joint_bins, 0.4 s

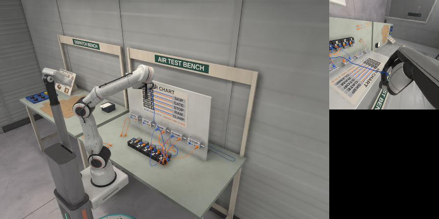R joints 56 -12 78 -50 -152 89, 425 -121 1518, 86 10 -51, -21 96 -17, 0, tips 23 51 154, 26 78 157, 9 64 88, -15 61 79, -31 60 72. Torso joints 547. Base. Camera -538 -1063 2063, 67 58 -46, 64 -77 -2

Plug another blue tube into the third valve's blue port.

162 151 121 150 137 120 1 128 128 128 128 128 128 128 128 128 128 128 128 128 128 128 128 128 128 128
